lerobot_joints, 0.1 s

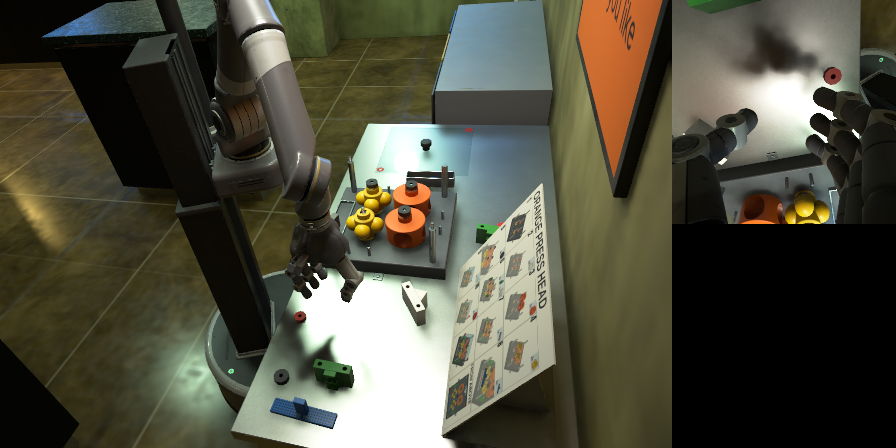R joints 58 27 -16 109 -4 53 125, 221 -483 118, 0 0 -100, -77 63 0, 58, tips 0 -42 176, 30 39 178, 0 40 178, -30 39 178. Torso joints 730. Base. Camera 252 -1197 863, 1 78 -63, 98 -12 -14
{"j1.pos": 58.2, "j2.pos": 26.8, "j3.pos": -16.2, "j4.pos": 109.3, "j5.pos": -3.6, "j6.pos": 53.1, "j7.pos": 125.2, "grip.pos": 38, "thumb_x.pos": 0.0, "thumb_y.pos": -41.8, "thumb_z.pos": 175.6, "index_x.pos": 30.3, "index_y.pos": 39.1, "index_z.pos": 178.2, "middle_x.pos": 0.0, "middle_y.pos": 39.6, "middle_z.pos": 178.2, "ring_x.pos": -30.3, "ring_y.pos": 38.8, "ring_z.pos": 177.9, "t1.pos": 729.6, "forward.pos": 0.0, "left.pos": 0.0, "turn_left.pos": 0.0}

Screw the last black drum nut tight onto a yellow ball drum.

{"j1.pos": 64.6, "j2.pos": 30.1, "j3.pos": -15.0, "j4.pos": 104.7, "j5.pos": -3.9, "j6.pos": 54.4, "j7.pos": 120.5, "grip.pos": 38, "thumb_x.pos": 0.0, "thumb_y.pos": -42.2, "thumb_z.pos": 175.8, "index_x.pos": 30.3, "index_y.pos": 39.0, "index_z.pos": 178.3, "middle_x.pos": 0.0, "middle_y.pos": 40.3, "middle_z.pos": 178.0, "ring_x.pos": -30.3, "ring_y.pos": 39.1, "ring_z.pos": 177.9, "t1.pos": 729.0, "forward.pos": 0.0, "left.pos": 0.0, "turn_left.pos": 0.0}
